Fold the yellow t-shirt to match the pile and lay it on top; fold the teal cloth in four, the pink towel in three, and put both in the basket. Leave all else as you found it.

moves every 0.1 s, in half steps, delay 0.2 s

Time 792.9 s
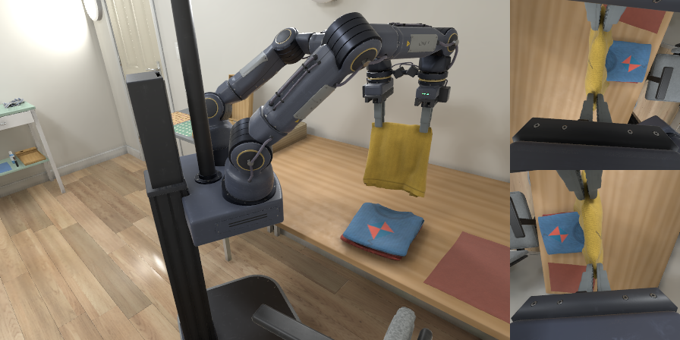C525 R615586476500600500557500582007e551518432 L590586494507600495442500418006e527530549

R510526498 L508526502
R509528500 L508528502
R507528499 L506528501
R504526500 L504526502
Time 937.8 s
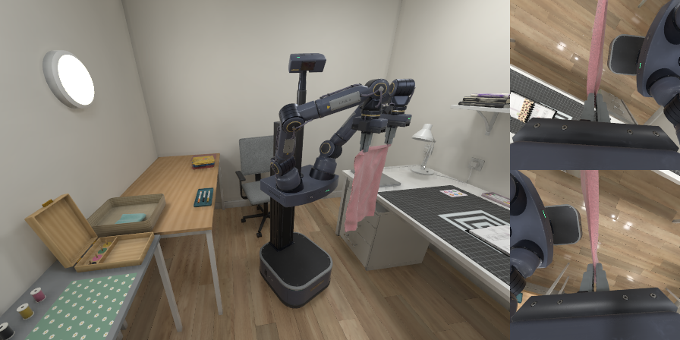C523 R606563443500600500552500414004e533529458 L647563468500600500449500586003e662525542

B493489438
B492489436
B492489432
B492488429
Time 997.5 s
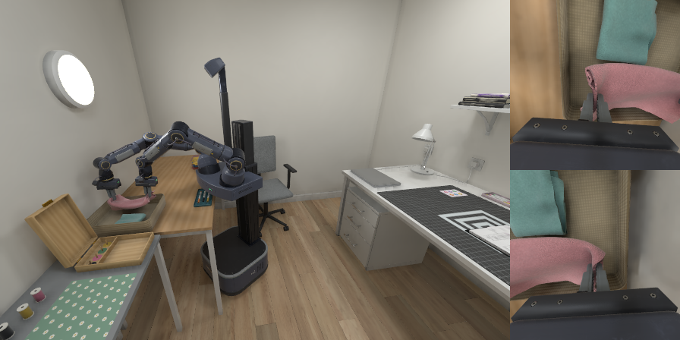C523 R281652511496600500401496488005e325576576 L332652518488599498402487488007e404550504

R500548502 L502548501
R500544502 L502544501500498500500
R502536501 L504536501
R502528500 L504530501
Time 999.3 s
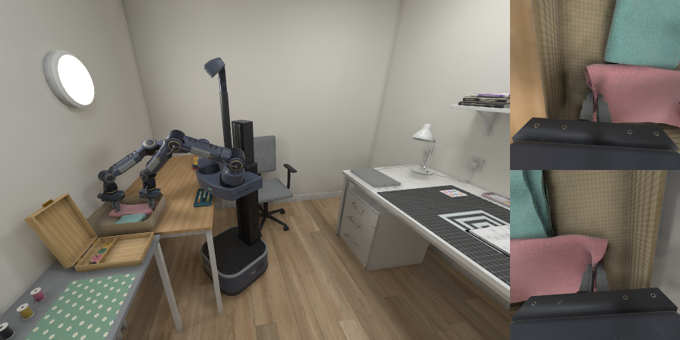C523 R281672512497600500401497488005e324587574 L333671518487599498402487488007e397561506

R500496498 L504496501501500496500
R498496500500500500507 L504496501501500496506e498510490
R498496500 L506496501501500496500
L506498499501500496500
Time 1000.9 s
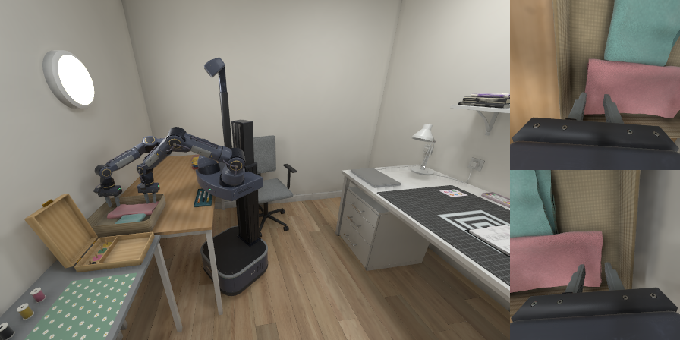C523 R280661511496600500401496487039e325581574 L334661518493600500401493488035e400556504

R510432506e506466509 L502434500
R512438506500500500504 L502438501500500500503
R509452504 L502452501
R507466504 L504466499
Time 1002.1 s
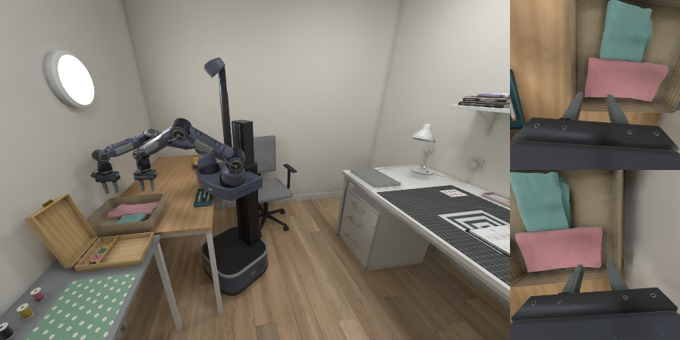C523 R282640513497600499401497488044e326570579 L334640518493600500401493488044e407546504

R522492524497514503500 L519494494496514501500
R530490534496514501505 L529492491496514501513
R541488544496516501500 L538488487496514501500
R549486552496516501504e509460566 L544488486496514501504
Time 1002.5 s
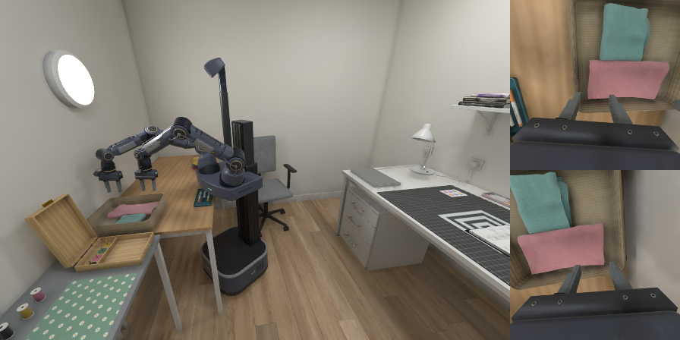C523 R286640518495600497400495497057e327565586 L338640517492600498400492497057e410543503

R555484561496514501500 L550486484496514501500
R558484567496514501504 L554486483496516499504e536474479
R564484571496514501500 L557484481496516499500e542474478
R569484576496514501504 L559484480496514501504e545472481
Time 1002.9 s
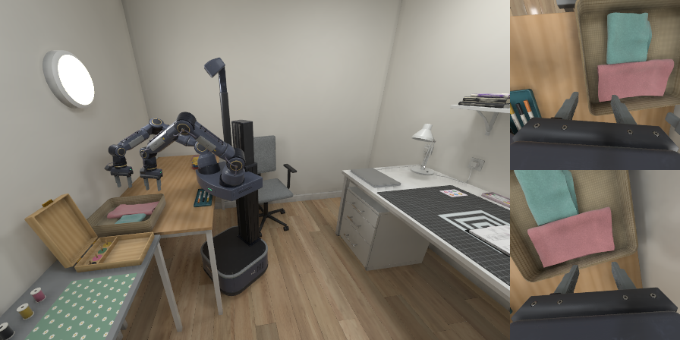C523 R295637528494600495400494507065e329557598 L346637514492600495401492507065e415539501

R569482576496514499500 L561482480496514501500
R569482578496516499504 L563482479496514501504
R569484576498516500500 L561484480496514499500
R569484574498514500504 L559484480496514499504
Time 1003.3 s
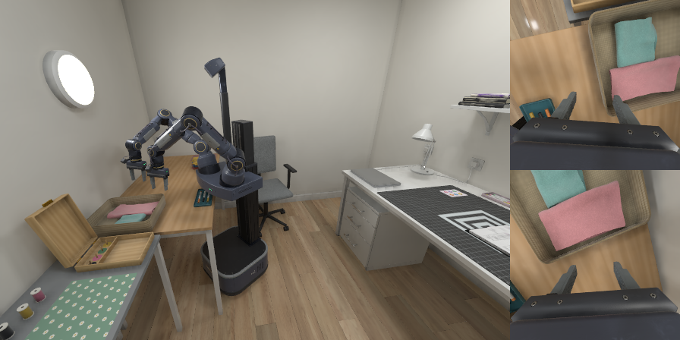C523 R311634547492599492402494520073e343540617 L360633509490599493402492520073e428530496

R564484571496514501500 L557484481496514501500
R561484570496514501505 L555486481496514501505
R556486563498514500500 L550488484496514499500
R550488556498514500504 L546488485496514499504
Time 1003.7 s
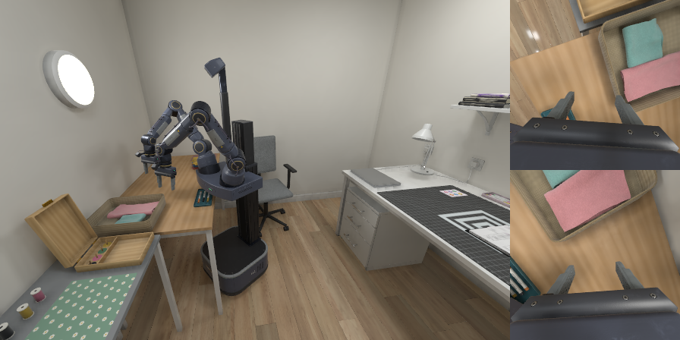C523 R323631561490599491405493529082e356530623 L371631506489599491405492529082e436526495

R541490546496514501500 L538488487496514501500
R536490539496514501504 L532490488496514501504
R525492527496516501500 L523494493496514499500
R517494519496514501500 L514496497496514499500
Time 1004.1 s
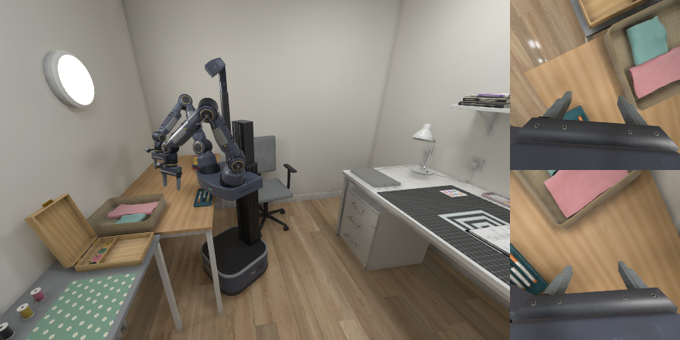C523 R333629572488599489408493540090e376520624 L379628502488599490408493539090e446523494

R508498508498508500500 L506498499
L504498499500504500500
hold
hold
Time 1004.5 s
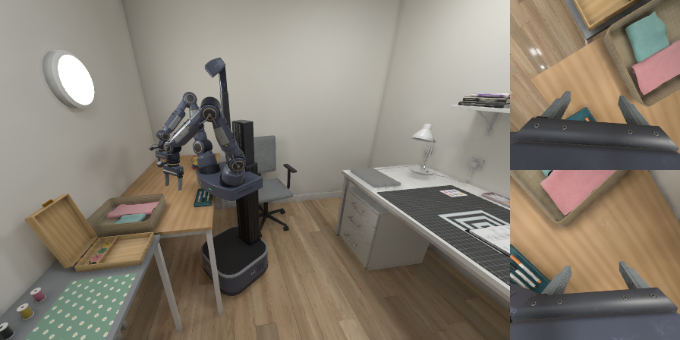C523 R336628575486598489412493547090e385517622 L382628501487599489412494547090e449522493

hold
hold
hold
hold
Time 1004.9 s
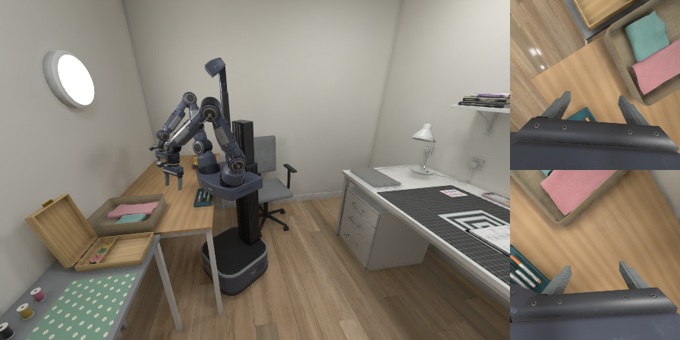C523 R336628575487598489412493547090e385517622 L382628501487599489412494547090e449522493

hold
hold
hold
hold
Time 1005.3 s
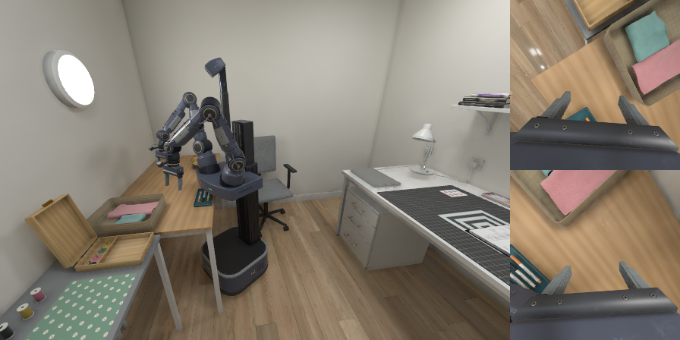C523 R336628575487598489412493547090e385517622 L382628501487599489412494547090e449522493

done
